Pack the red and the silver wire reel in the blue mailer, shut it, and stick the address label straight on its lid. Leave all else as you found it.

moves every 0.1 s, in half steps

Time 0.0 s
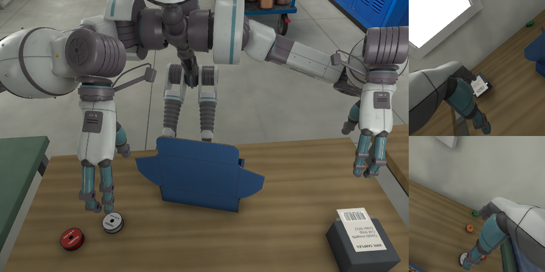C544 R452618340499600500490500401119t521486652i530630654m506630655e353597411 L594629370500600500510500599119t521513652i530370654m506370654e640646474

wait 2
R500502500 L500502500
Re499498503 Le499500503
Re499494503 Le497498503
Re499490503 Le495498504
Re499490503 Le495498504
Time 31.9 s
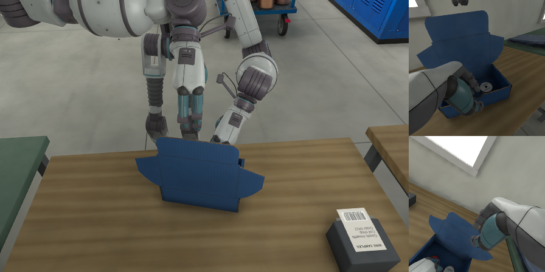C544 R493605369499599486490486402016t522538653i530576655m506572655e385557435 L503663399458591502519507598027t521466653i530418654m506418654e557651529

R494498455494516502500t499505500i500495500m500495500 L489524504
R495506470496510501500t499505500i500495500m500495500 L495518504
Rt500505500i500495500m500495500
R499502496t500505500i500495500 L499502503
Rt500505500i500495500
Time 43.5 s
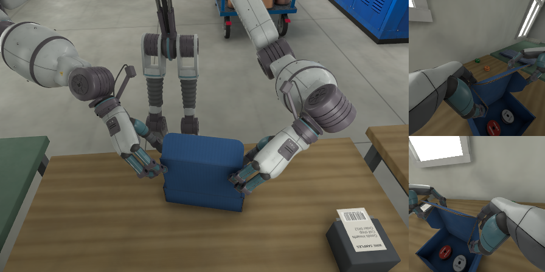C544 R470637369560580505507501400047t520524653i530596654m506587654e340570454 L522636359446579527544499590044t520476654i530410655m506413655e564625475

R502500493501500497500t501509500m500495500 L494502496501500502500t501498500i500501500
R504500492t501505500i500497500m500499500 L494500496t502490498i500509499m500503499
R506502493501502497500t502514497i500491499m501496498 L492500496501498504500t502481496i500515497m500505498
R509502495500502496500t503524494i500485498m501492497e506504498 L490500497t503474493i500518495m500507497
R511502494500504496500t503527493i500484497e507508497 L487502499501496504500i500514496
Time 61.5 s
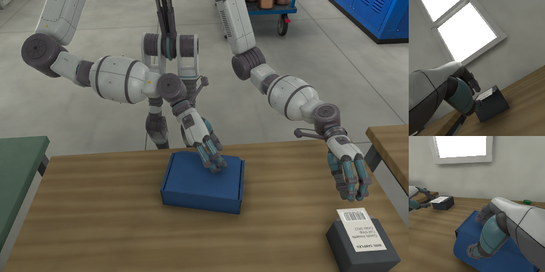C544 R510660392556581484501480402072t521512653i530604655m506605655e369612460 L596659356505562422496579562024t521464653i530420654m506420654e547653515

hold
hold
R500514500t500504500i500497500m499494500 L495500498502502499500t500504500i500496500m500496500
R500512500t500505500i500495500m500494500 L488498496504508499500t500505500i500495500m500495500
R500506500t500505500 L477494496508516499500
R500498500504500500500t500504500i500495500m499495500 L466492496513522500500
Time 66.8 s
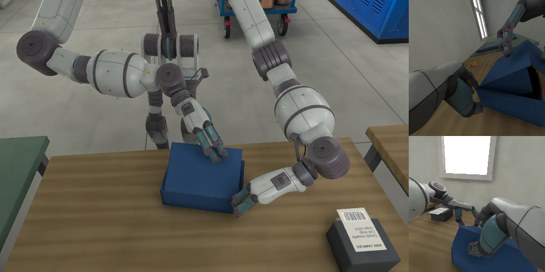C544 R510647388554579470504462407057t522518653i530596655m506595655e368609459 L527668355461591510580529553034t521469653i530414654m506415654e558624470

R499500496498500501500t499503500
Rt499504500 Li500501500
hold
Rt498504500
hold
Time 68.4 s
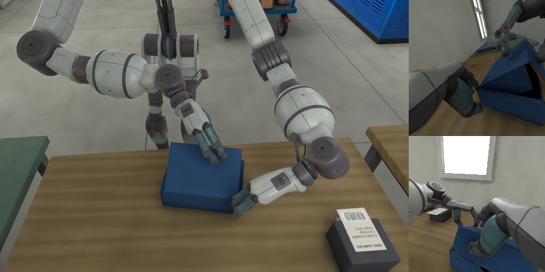C544 R510648386554579470503462407055t520520653i530596655m506595655e368609458 L527668355461591510580529553034t521469653i530415655m506415654e558624470

R498506490
R499508492500500500500
R500512494502500499500 Li500502500
R499518498
R500520500t499505500e501506504
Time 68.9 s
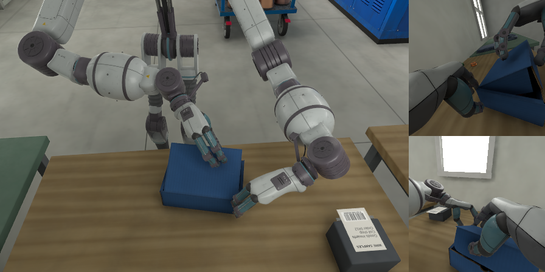C544 R509650385554579471503463407056t521519653i530596655m506595655e369610459 L527668355461591510580529553034t521469653i530415655m506415654e558624470

R501524502500500500500e501508504
R501522502e501508504
R501524504502500499500
R501524502t499504500 Li500502499
R501522502502500499500
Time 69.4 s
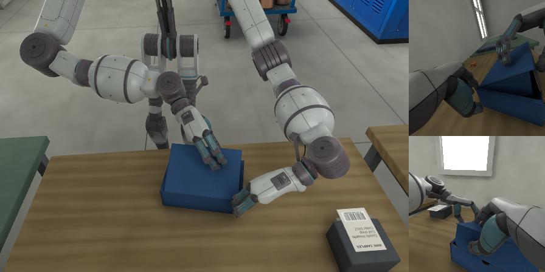C544 R510654386555579471503464407055t522522653i530596655m506598655e369611460 L527668355461591509580529553034t521469653i530415655m506415654e558624470

R500524504504500500500t498502500
R501526504
R501526504506500500500t497500500m499495500
R501526502m499493500
R503526501t497499500m498490500
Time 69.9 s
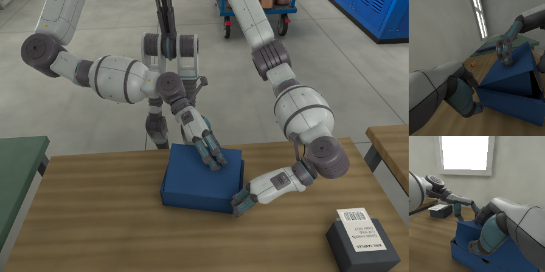C544 R510655387555579472503464407057t522522653i530596655m507603654e369612461 L527668355461591509580529553034t521469653i530415655m506415654e558624470

R502524499507500502500m498489500
R502524499t496499500m498487500
Rt498501500i500498500m498495500
Rt499506499i500495499m498497499
Rm499498499
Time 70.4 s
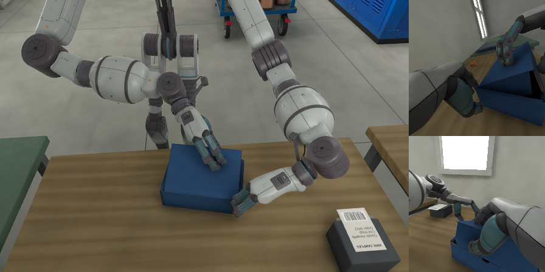C544 R510655387555579472503464407056t522523653i530594655m507605654e369613461 L527668355461591509579529553034t521469653i530414655m506415654e558624470

R502520499504500500500
R502514499503500501500
R500506500498498501500
R500498500494498502500
R499492498492498501500e497496499
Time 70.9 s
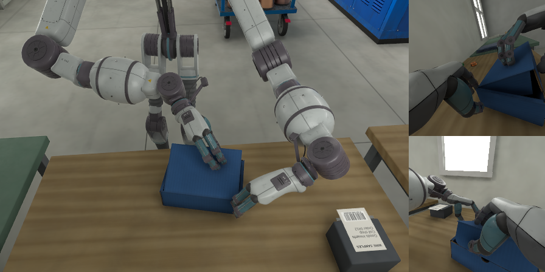C544 R510655388554578470504462408054t523524653i530593654m506604654e369614461 L527668355461591510580529553034t521469653i530415655m506415654e559624470

R499488496492500501500
R497490493
R498498488t499505499i500499500m500499500
R499504485502498499500t499496501i500504501m500495501
R498508488t498495501
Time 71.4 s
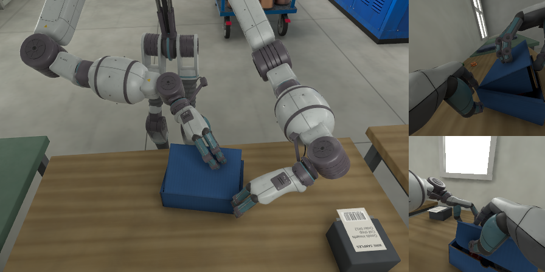C544 R509653385554578468505459409054t522521653i530593655m506598654e368612461 L527668354461591509580529553033t521469653i530415654m506415654e559624470

R498510494500500500500t498494500
R500514500498500501500
R501514504 Li501501500
R501514504498500501500t498503500
R501512504500500500500t498505500
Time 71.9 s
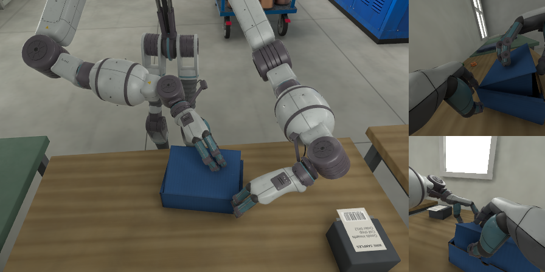C544 R509656385554578467505458409060t522515653i530595655m506596655e369614461 L527668354461591509580529553033t521469653i530415655m506415654e559624470

R501512504504500499500t498506500
R500510504506500500500t499506500
R500510504508500499500t499507500
R501508502
R501508502506500500500t500506499m499497499
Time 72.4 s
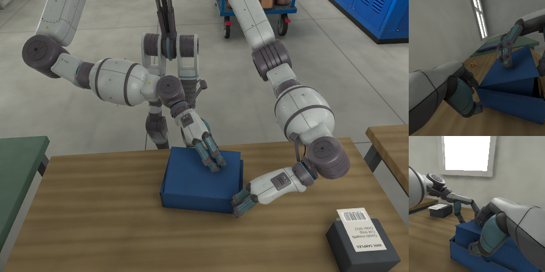C544 R509657386554578470504462408058t520518654i530595655m507598655e369614462 L527668354461591509580529553033t521469653i530415655m506415654e559624470

Re500494496
Rt500506499m499496499
Rt501505500
Rm499495500 Li500500499
hold
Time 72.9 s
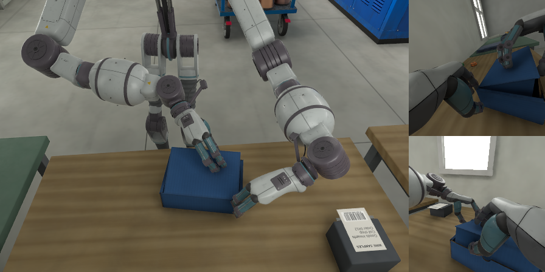C544 R509657386554579471505463407057t520520653i530595655m506598655e369613461 L527668355461591510580529553033t521469653i530415654m506415654e559624470

Rm499494500 L507500495500498500500i499500500
Rt501506499m499494499 L517496489498492501500t500499500i500498500m500501500
R498506501504498499500 L534492487494486500500t500496500m500505500
R498506501506498500500m499493499 L545492489490480502500i500498500
R499506503508498499500 L558488495485474501500t500501500m500499500
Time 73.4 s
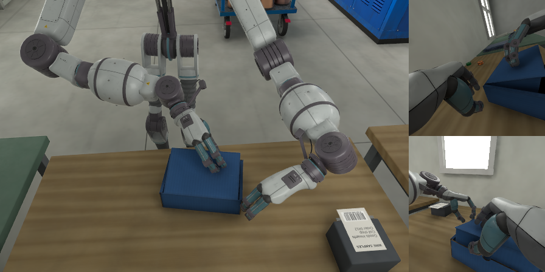C544 R509657387555579473506464407055t521521653i530595655m505598655e368613461 L535666352459591501573532561029t521465653i530413654m506419654e561625473

R500504504510498498500t501503500i500502500m500494499 L565486503483470500500t501495499i500504500m500500499
R498506507512498498500t501499500i500506500m500498499 L567488509481468501500t500501500i500500501m500501500
R498504507511498500500t501493500i500509499m500503498 L566486511479468501500t500498500i500502500
R501506508511498500500t500491500i500507500m500505499e498482488 L565486514479468501500t500500501i500504501
R501506508513500500500t499492500i500504500m500505499 L564484512478466500500i500505500
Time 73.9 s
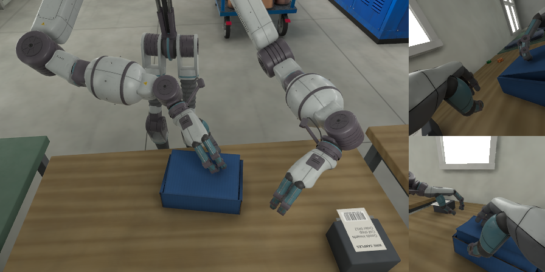C544 R509658389556580481507472404067t522515653i530604655m505601653e367610459 L553662353463589474553544573026t521464653i530417655m506419654e567633491

R500506506512500498500m500504500 L564486512478466500500i500501500
R500504506510500498500 L563488513479468501500i500502499
R500506506508500499500m500501501 L563490513479468501500i500501500
R500506506508500499500 L562490511478468500500
R500510506508500499500m501499501 L559494510478468500500
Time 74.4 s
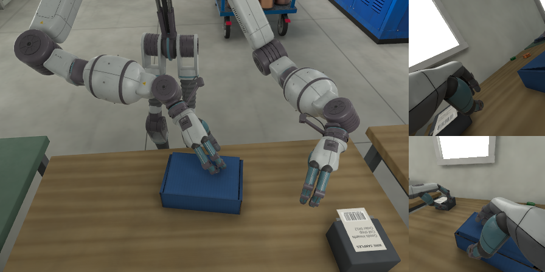C544 R509659390557581487506480402073t521512653i530604655m505607654e367608458 L570658355474581448530558576025t522464653i530419655m506419654e566641507

R500508504 L559496510478466500500
R501510504504500500500m500497500 L559498510479466501500
R501510502m500497500 L559500508481466501500
R501508502m500496500 L558506506480466499500
R501510502 L557510504478468500500
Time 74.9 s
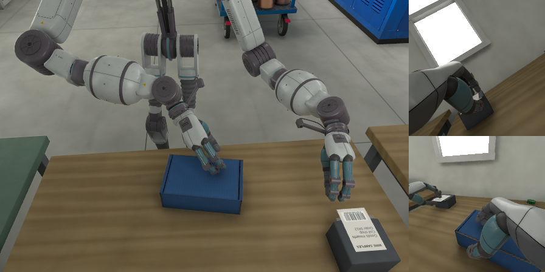C544 R509661391557581489506482402072t521512653i530604655m506605655e367608458 L587658356492570429508571570025t522464653i530419655m506420654e557649516

R500510500 L550512503480470499500
R500506500m499498500 L541512502485474499500
R500506500m499498500 L530512501489480500500
L519510499494488500500
L508506499
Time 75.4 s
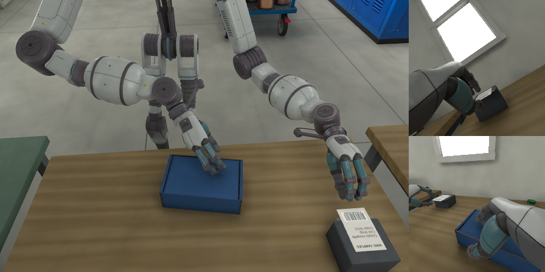C544 R509662391557581488506481402072t521512653i530604655m507604654e367609459 L596660357505562422496578562025t522464653i530419655m506420654e548653517

R500506500 L501502497499498498500
Rm498498500
hold
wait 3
L499498498
Rm498498501
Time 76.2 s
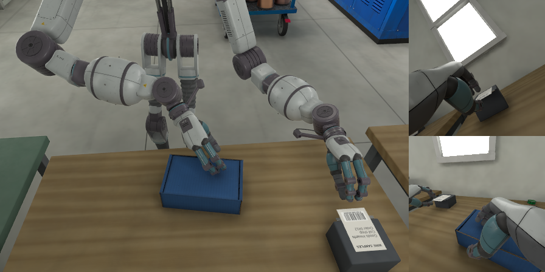C544 R509662391557581488507481402072t521512653i530604655m506605654e367609459 L596660357506562422496579562025t522464653i530419655m506420654e548653517

L501498497
hold
R499508498m499497500
R499506498504500500500t500504500i500497500m500496500 L501502497
R499502498t500507500i500494500m500493500 L500504494
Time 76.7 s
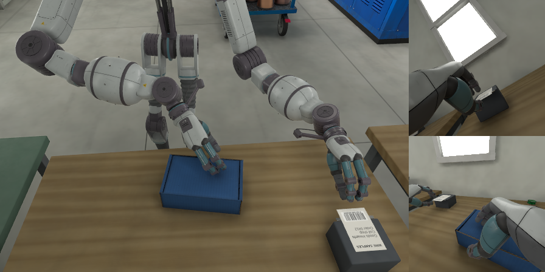C544 R509662391557581489507482402070t521514653i530603655m506604655e367609459 L596660356506562422496579562025t522464653i530419655m506420654e548653517

R499494498t500510500i500491500m500490500e498486490 L500508487
R497484499t500511500i500489500m500488500e496482489 L499512481
R497472499t500510500i500489500m500489500e494480489 L502512476
R497466499t500509500i500489500m500490500e494480489 L501508474
R500466500t500509500i500489500m500489500e494480489 L501506474
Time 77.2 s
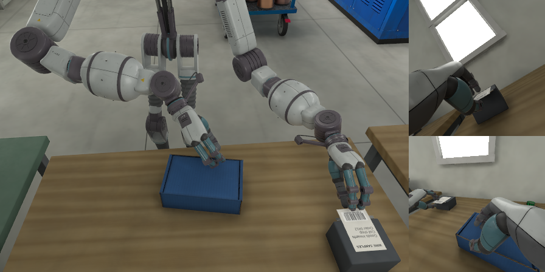C544 R509656391557581489506483402038t521528653i530586655m506588655e366605457 L596662350505562421496579561025t522464653i530419655m506420654e547652511

R499470498t500509500i500494500m500489500e496482491 L502506478
R500476500t500508500i500494500m500494500e497486493 L503500484
R500484500t500503500i500496500m500496500 L501500491
R500492500t500503500 L500502496
Rt500505499i500495499m500497499
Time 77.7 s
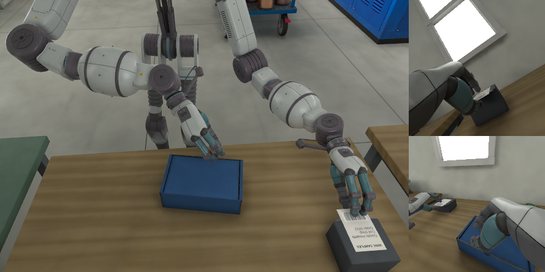C544 R509651391557581490506483402021t522537653i530578655m506578655e365602455 L596662347505562421496579562025t522464653i530419655m506420654e547651507

Rt500501500i500499500m500500499
Ri500501500
Ri500502500m500501500 L500502500t500496500i500504500m500503500
Lt500495500i500506500m500505500
Lt500495500i500506500
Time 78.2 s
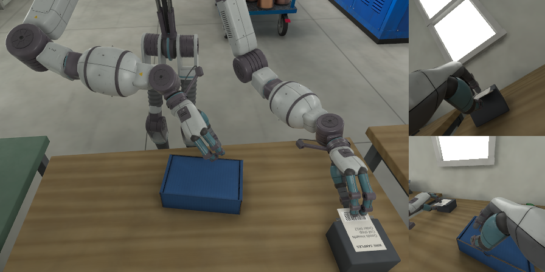C544 R509651391557581490507483402020t521537653i530578654m506578654e365602455 L596662347505562422496579562017t522461653i530424655m506423654e547651507

Lt500495500i500506500m500505500
Lt500495500i500506500m500505500
Lt500495500i500506500m500505500
Lt500495500i500506500m500505500
Lt500495500i500506500m500505500
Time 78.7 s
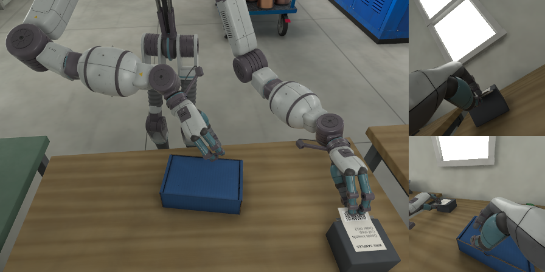C544 R509651391557581490507483402021t521537653i530578654m506578654e365602455 L596662347505562422496579562003t522454654i530432655m506430655e547651507

Lt499495500i500503500m500505500
Lt500498499i500503499m500500499
Lt501486495i499511496m500503498
Lt503474489i499519492m500507496
Lt504467484i499525488m501510495
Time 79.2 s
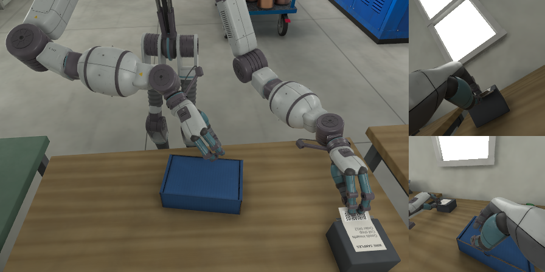C544 R509651391557581490507483402021t521537653i530578654m506578654e365602455 L596661347506561421496579561000t522450653i530433655m506433654e547651507

Lt504469485
Lt504469486i499526488m501510495
R500500500
hold
hold
R494500496t500502500i500499500m500499500 L501500502
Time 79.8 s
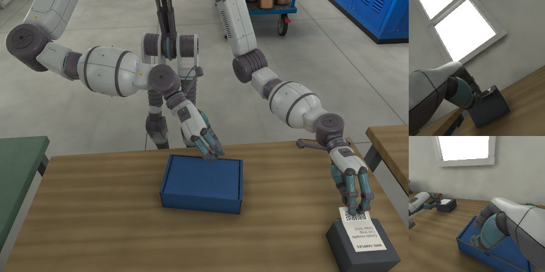C544 R508651391557581490507483402021t521537653i530578654m506578654e365602455 L596661347505561421496579561000t522449652i529433655m506433653e547651507

R488498492501496502500t500505500i500495500m500496500 L501490502
R477498485499494503500t500505500 L499474503
R468496478499490503500t500505500i500495500m500496500 L498454505500500500500
R459500475501488504500t500504500i500495500m500496500e468454489 L497432510e515498511
R452496469502486506500t500504500i500495500m500496500e467442485 L491418510e507498506
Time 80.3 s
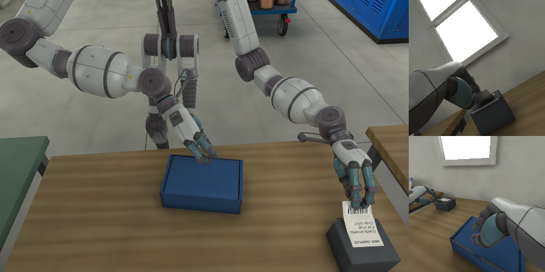C544 R502651387556583493513483402009t522544653i530572655m506573654e360596454 L596653348505561421496579561000t522448652i529434655m506433654e550650509

R451500467502486506500t500504500i500495500m500496500e467442487 L476418511e488504502
R451502465502486506500t500504500i500495500m500496500e470442488 L456430514503502501500
R451500467501486504500t500504500i500495500m500496500e474440486 L432450517503502503500
R449498468501486504500t499505500m500496500e477434485 L413462520502502506500
R450500470502486506500t500503499i500497499m500499500e483430483 L397478522504502505500e427526515
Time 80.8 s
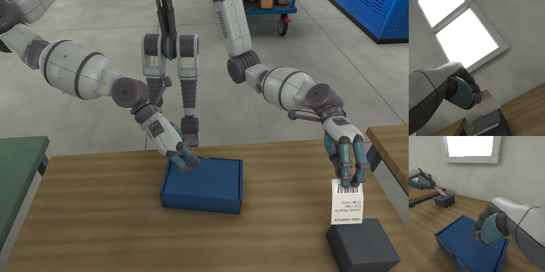C544 R489651379552585501526485405000t522549654i530565655m506567654e352581450 L583636352503563423495577563000t522448652i529434655m506433654e539654509

R454498468502486506500t501514495i500490496m500496498e489426481 L391484522504502505500e454522530
R459498471502488506500t502518493i499487495m500494498e495428481 L389490523504502505500e475516541
R463500475500490504500t501510497i500493497m500497499e500432483 L391492524504502505500e486514544
R474498482500494504500t501502500i500497499m500502501e504446488 L391490522502502506500e488510541
R483500489501496502500t501501499i500498499e505464492 L390494524504502505500e489510538
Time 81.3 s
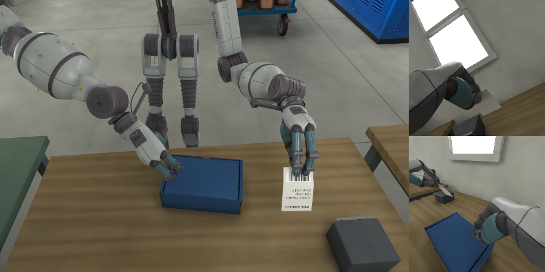C544 R478651372548587506536487408000t521552653i530565655m506564653e351564446 L554633358500566425492575566000t522448652i529434655m506433654e530658519

R492500495i500498499e504482494 L388496525504504505500e488508537
Re501494497 L388502525504504505500e489508534
L389504523504504505500e490506531
L390506524504502505500e493506526
L390508524504502505500e494504524
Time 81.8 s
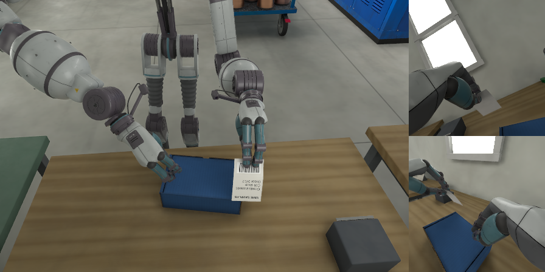C544 R477651371548587507537487408000t521550652i530565654m506566654e351562446 L525633365496569427490572569000t522448652i529434655m506433654e526660527

L392514526504504505500e498504522
L400512525502504506500e506500521
L413522531504502505500e515500524
L435532537e527498533
L458538541501502502500e537498542
